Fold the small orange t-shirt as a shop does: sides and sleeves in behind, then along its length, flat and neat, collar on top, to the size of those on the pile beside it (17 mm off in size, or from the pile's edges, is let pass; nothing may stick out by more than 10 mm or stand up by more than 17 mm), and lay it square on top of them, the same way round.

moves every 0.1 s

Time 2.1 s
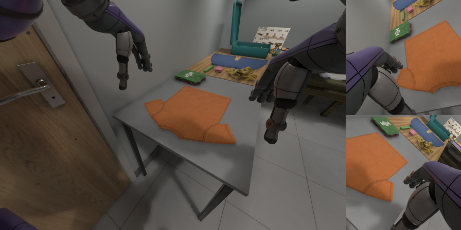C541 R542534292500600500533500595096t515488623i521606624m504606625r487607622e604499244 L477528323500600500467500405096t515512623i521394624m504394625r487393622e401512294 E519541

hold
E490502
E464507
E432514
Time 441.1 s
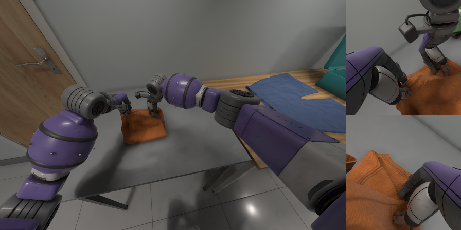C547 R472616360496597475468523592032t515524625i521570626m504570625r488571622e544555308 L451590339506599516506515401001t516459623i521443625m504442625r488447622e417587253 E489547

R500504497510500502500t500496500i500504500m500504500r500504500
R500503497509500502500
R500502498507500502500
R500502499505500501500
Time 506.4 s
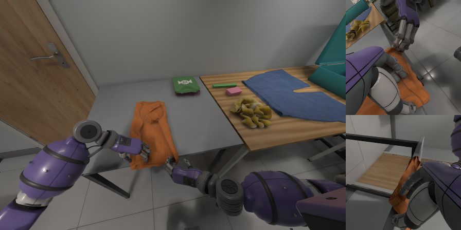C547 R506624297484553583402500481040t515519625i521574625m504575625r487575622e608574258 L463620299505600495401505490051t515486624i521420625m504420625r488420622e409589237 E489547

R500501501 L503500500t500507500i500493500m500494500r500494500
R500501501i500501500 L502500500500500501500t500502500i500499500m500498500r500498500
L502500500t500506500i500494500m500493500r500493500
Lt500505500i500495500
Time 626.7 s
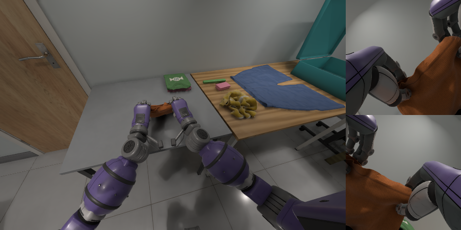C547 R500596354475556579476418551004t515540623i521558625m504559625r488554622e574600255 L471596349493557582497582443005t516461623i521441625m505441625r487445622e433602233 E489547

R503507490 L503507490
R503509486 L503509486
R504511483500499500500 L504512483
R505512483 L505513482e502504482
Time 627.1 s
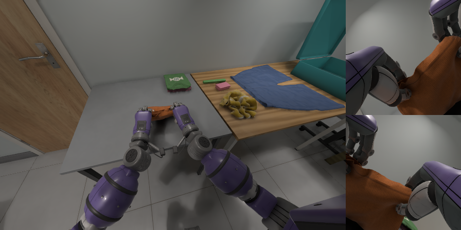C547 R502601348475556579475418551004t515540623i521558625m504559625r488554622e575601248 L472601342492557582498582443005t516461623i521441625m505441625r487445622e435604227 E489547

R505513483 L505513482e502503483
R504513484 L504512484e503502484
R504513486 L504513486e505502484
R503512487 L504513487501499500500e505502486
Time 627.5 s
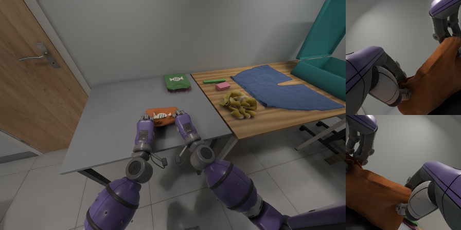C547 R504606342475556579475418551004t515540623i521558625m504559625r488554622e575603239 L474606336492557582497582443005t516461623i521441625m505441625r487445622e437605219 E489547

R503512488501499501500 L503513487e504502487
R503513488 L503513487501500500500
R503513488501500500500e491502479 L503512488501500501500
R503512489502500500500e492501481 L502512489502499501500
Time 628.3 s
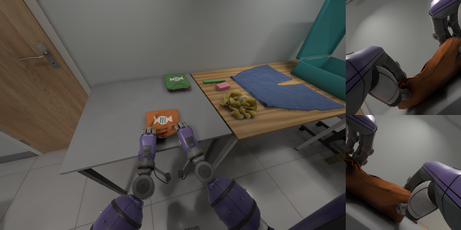C547 R506615333473553580475416548004t515540623i521558625m504559625r488554622e571603225 L476615327490553584498584446005t516461623i521441625m505441625r487445622e438605211 E489547

R502507493502500500500e511497502 L502506493502500500500
R502507493502500501500 L502506494
R501505494 L502506494501500501500
R501504495501500500500 L501505495501500501500
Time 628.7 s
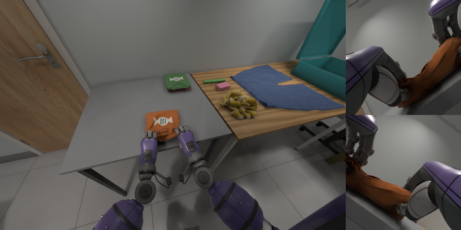C547 R506617330473551581476414546004t515540623i521558625m504559625r488554622e576602226 L477618324490551585497585448005t516461623i521441625m505441625r487445622e437605209 E489547

R501504496501500500500 L500503497
L500502498501500500500
hold
R500500500
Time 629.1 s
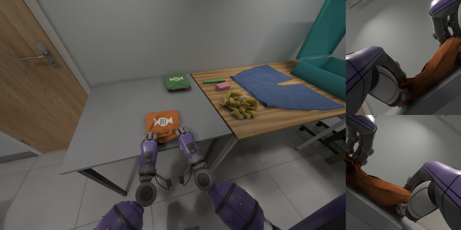C547 R507618329473551582476414545004t515540623i521558625m504559625r488554622e577601226 L477619323490551586497586449005t516461623i521441625m505441625r487445622e437605209 E489547

L500500500
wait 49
R500499500t501505498i500495499 L500499500
R500498501t500504498i500496499 L501498501
R499498501t500503499i500496499m500498500 L501498501t500494498i499505499
R499497501t500499500i500499500m500500501r500503500 L500497501t499499500i500502500m499500500r500497500
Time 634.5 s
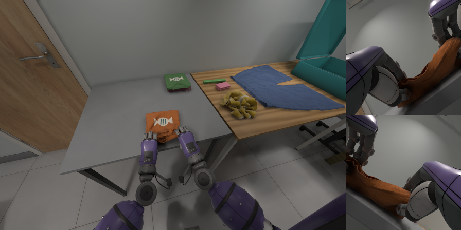C547 R506618330473551582476414545005t515539623i521558625m504559625r488554622e577602226 L477618323490551586497586449005t516461623i521441625m505441625r487445622e437605209 E489547

R499497501t500493501i500504500m500504500r500508500 L500497501t499508501i500496500m499496500r500492500
R500498500t500490501i500507500m500506500r500508499 L500498501t499511501i500494500m500494500r501492499
R500498500t500493501i500505500m500504500r500507500 L500498501t499509501m500496500r500493499
R500497499t500492500i500507500m500506500r500509500 L501497500t500508500i500494500m500494500r500493500
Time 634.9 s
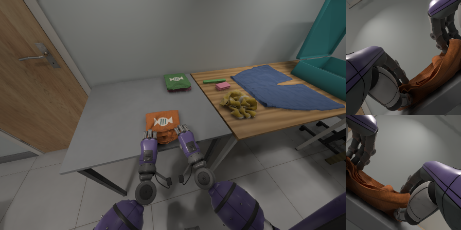C547 R506616330473551582476414545020t515529624i521564625m504564625r488563621e576602226 L477617324490551586497586449021t515471624i521435625m504435625r488436621e437605209 E489547

R500497498t500496500i500504500m500503500r500506500 L501497499i500496500m500496500
R500497498t500493500i500507500m500507500r500508500 L501497497t500506500i500494500m500494500r500493500
R500497497t500497500i500503500m500503500r500503500 L501497497t500503500i500496500m500497500r500496500
R500497496t500494500i500506500m500506500r500506500 L501498496t500505500i500494500m500495500r500494500
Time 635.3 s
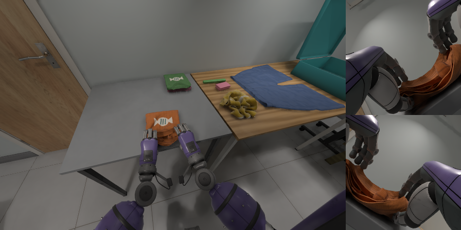C547 R506615329473551582476414545032t515523624i521571625m504570625r488571621e576602224 L478615323490550586497586449033t515477624i521429625m504429625r487428622e438605208 E489547

R501498495t500497500i500503500m500503500r500503500 L502498495t500504500m500496500
R502499494t500495500i500504500m500505500r500504500 L503499494t500505500i500496500m500496500r500496500
R502500491i500503500r500503500 L503499492499500500500t500504500i500497500m500497500r500497500
R502500489499500499500t500497500i500503500m500503500 L503499489498500500500
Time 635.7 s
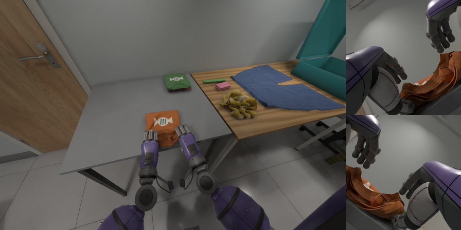C547 R507615325473551582476414545042t515518624i521576625m504576625r488576621e577601222 L479615320490551585497585448043t515482624i521424625m504424625r487423622e438605206 E489547

R503499487498500499500t500497500i500503500m500502500r500503500 L503499486498500499500t500502500i500498500m500498500r500498500
R504499485497500500500t500498500r500502500 L504499485498500499500
R504499485497500500500t500498500m500502500r500502500 L505500485497500499500t500502500m500498500r500498500
R504499486497500499500e497495480 L504500486496500499500i500499500
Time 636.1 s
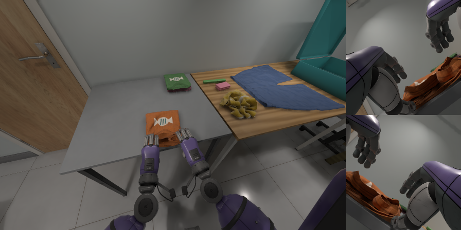C547 R509615320473554580475416549046t515516624i521578625m504577625r488578621e578599216 L481615314491554583498584445046t515484624i521423625m504423625r487422622e438604200 E489547

R503499487496500499500t500498500i500502500m500502500r500502500e493496478 L503499487496500499500t500502500i500498500m500498500r500498500
R503500488496500499500r500501500 L503499488496500499500
R503499491495500499500t500498500i500502500m500502500r500502500e493497483 L503499490495500499500t500502500i500498500m500498500r500498500
R503498493493501498500e494497487 L502498493494500498500
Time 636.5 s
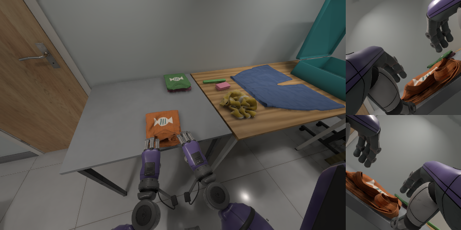C547 R510614314474561575474421555051t515514624i521580625m504580625r488580621e576597207 L482615308492561579500579439051t515486624i521420625m504420625r487420622e440603196 E489547

R501496494492500498500t500498500i500502500m500502500r500502500e508497501 L501497495491500498500t500503500i500498500m500498500r500498500
R500495495489500497500e530495522 L501497495489500497500
R500496496486500496500t500497500i500503500m500502500r500503500e537494535 L502496496487500497500t500503500i500497500m500497500r500498500
R501498496485499496500m500502500r500502500e532493537 L501495497485500496500r500498500
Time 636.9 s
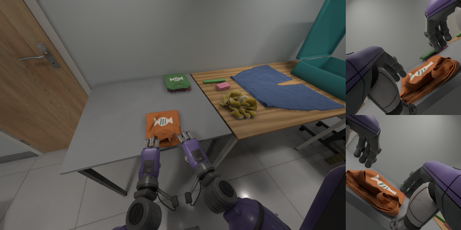C547 R510613312478574564471432568055t515512624i521582625m504582625r488583621e584596214 L483614306495574567503567426056t514489624i521418625m504418625r487418622e441603194 E489547

R501498496485499496500t500497500i500502500m500502500r500502500 L501496497485500496500i500498500m500498500r500498500
R500497496486500496500m500502500 L501497497487500497500
R500497497488500497500i500501500r500501500 L501497498489500497500t501501500i500499500m500499500r500498500
R500498499492500498500 L501498498492500498500
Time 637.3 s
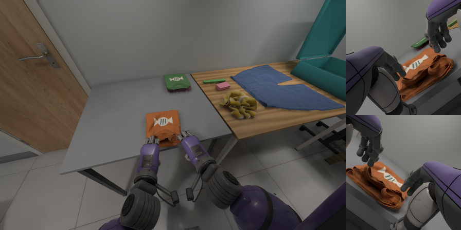C547 R511612310481585549467448579059t514509624i521584625m504584625r487584621e591594226 L483613304499585553506553415058t515490624i521416625m504416625r487415622e441604199 E489547

R500499499495500499500 L500499499495500499500
L500499500
hold
hold
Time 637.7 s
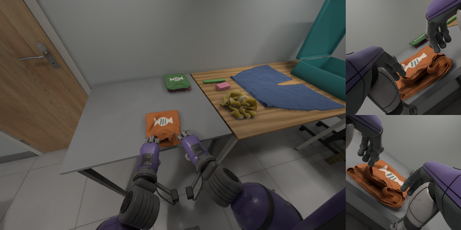C547 R511612310482587546467450580059t514509624i521584625m504584625r487584621e592594228 L483612304499587550506550414059t515490624i521416625m504416625r487415622e442605200 E489547

R498498504t501501500 L500500501
R495496507499500500500t501502500i500498500m500498500r500498500 L499500503499500500500r500501500
R492493511498501500500t501505500i499497500m500499500 L498499505498501500500
R489491515498502500500t500502500m500498500 L497498507497501499500t500499500i500501500m500501500
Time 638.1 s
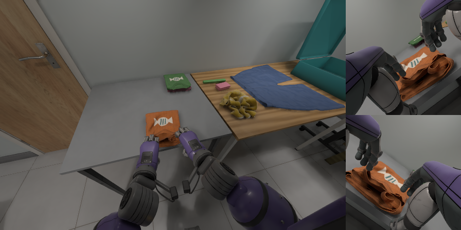C547 R509611312482587545468451581056t515511624i521582625m504583625r488583621e589596232 L483612305499587549505549413059t515490624i521416625m504416625r487415622e441605202 E489547

R487491518498502500500t500502500i500498500r500498500 L496499509497500499500
R486491519t500506500i500496500m500497500r500497500 L496498511497500500500m501500500r500501500
R488493519499501500500t499500500i500499500m501500500 L495498512496501500500m500501500
R490495518499501500500t500504500i500497500m500498500e486504521 L494498512496501500500t500499500i500501500m500500501r500502500
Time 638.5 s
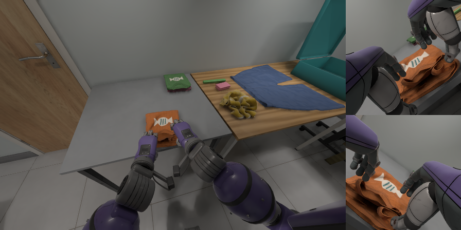C547 R503607321483589543470453583050t515515624i521579625m504581625r488580621e581600241 L481611310500590544505544410058t515490624i521417625m504417625r487416622e441606208 E489547

R492498517t500499500i500500501m500498500e490502518 L494498512496501500500t500494500i500503500m500501500
R493500516m500497500r500499500e492501514 L495497513496501499500t500498500i500502500m500502500r500502500
R495502515t500499500e494501511 L495498513496501499500t500496500i500503500
R497503515i500500499e495500510 L495498512496501500500t500501500i500501500m500502500
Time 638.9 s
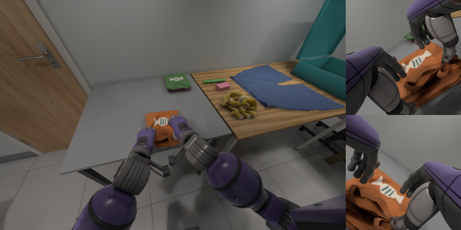C547 R501607327484589543470454583049t515515624i521579626m504579625r488579621e577601248 L479611315502592539504539408052t515486624i521419625m504418625r487418622e439606216 E489547

R498504512e497500507 L496498511497501500500
R499504508e498500504 L497498510497500499500r500501500
R500505504 L497499508
R500506501501500501500 L498499506498501500500
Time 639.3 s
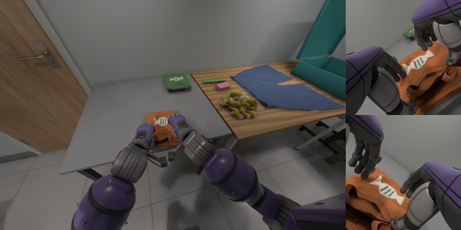C547 R500609331483589543470453583048t515515624i521579625m504578625r488579621e576600250 L477610319503594535504534406052t515487624i521420625m504419625r487419622e439605222 E489547

R500508499 L498500504
R500509499501500500500 L499500503t500499500
R500509499502500500500 L499500503
R500509499 L500500503499500500500
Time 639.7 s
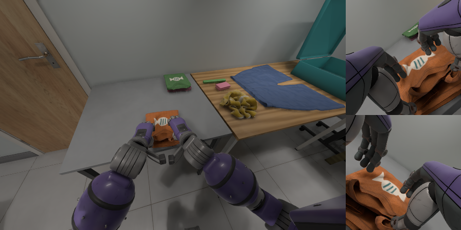C547 R500613331483587545470452582048t515515624i521579625m504578625r488579621e576601247 L477610321503594534503533406051t515486624i521420625m504419625r487419622e438605224 E489547

R500508499501501500500 L500501502
R500506499 L499501502
R500504498501500501500 L499501502m500501500
R501502498 L500501502499500500500
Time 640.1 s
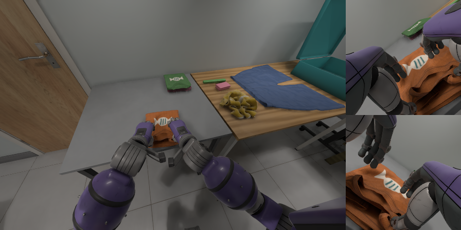C547 R500615330482587547471450582048t515515624i521579625m504578625r488579621e576602245 L477611321503595533503532405051t515486624i521420625m504420625r487419622e438605225 E489547

R502502496500500500500 L500501502
R502501494 L500501503
R501501493 L499501502
R502501493 L500501502t500499500r500501500
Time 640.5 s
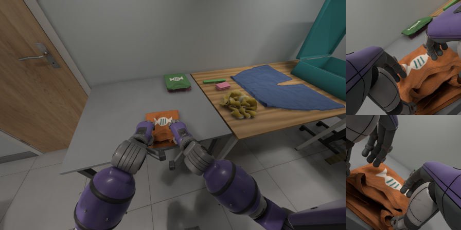C547 R501616328483587546471450582048t515515624i521579625m504578625r488579621e576602243 L476611322503595532503532405051t515486624i521420625m504420625r487419622e439605226 E489547

R502501492 L500502501
R502501492e505498496 L500501501499500499500
R502501494 L499501501t499500500
R502500496 L500501502
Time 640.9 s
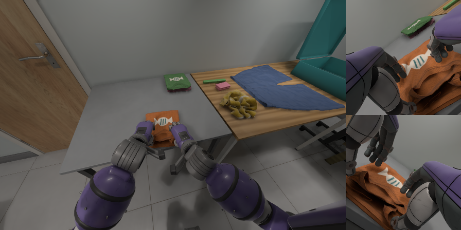C547 R502616325483587546471450582048t515515624i521579625m504578625r488579621e578601240 L476612323503595531503531405050t515486624i521420625m504420625r487420622e439605227 E489547

R502498497499500500500
R502496497498500499500 L500501501
R502493498497500499500
R502492499496500499500
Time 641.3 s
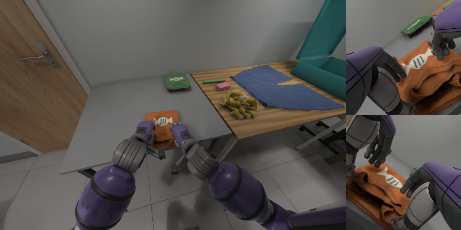C547 R503614324483588544471453583048t515515624i521579625m504578625r488579621e579601241 L476612323503595531503531405050t515486624i521420625m504420625r487420622e439605227 E489547

R502492500496500499500
R501493500497500500500
hold
hold
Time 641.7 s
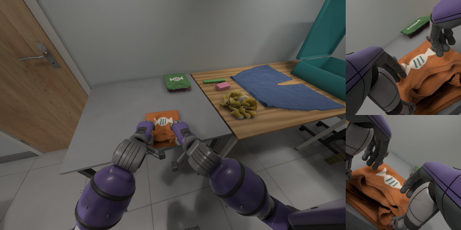C547 R503612323484590540470457585048t515515624i521579625m504578625r488579621e579600244 L476612323503595531503531405050t515486624i521420625m504420625r487420622e439605227 E489547

hold
R501500502498500500500 L500501501499500500500i500501500
R502501504496500499500m500501500 L500502501498500500500i500500501
R504502506494500498500 L500503501497500500500i500501500m500501500
